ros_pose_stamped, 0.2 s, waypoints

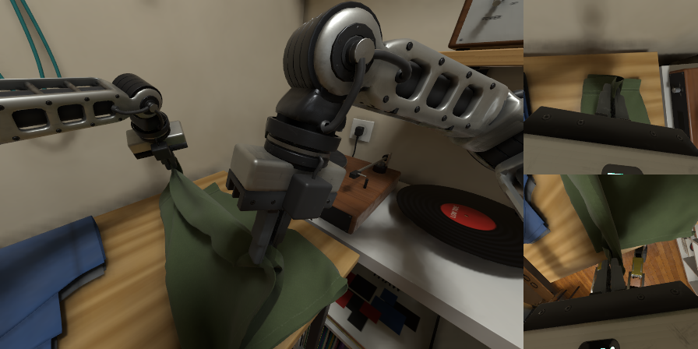R 287 -64 953, -6 28 -96, 18 -94 -29, 4. L 646 97 920, 50 -1 -87, 16 -98 11, 4. Base. Head -14 29. Camera 128 -22 1145, 85 -22 -48, -25 -97 0
right_pose: {position: {x: 0.2865, y: -0.0637, z: 0.9528}, orientation: {x: -0.985, y: -0.092, z: 0.015, w: 0.145}}
right_gripper: {position: 0.0040}
left_pose: {position: {x: 0.6457, y: 0.0972, z: 0.9204}, orientation: {x: 0.961, y: 0.093, z: 0.258, w: 0.031}}
left_gripper: {position: 0.0039}
base: {forward: 0.0000, left: 0.0000, turn_left: 0.000}
head: {pan: -0.249, tilt: 0.499}

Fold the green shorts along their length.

right_pose: {position: {x: 0.2962, y: -0.0943, z: 0.9434}, orientation: {x: -0.989, y: -0.057, z: 0.014, w: 0.133}}
right_gripper: {position: 0.0012}
left_pose: {position: {x: 0.6511, y: 0.0781, z: 0.9130}, orientation: {x: 0.957, y: 0.128, z: 0.255, w: 0.046}}
left_gripper: {position: 0.0052}
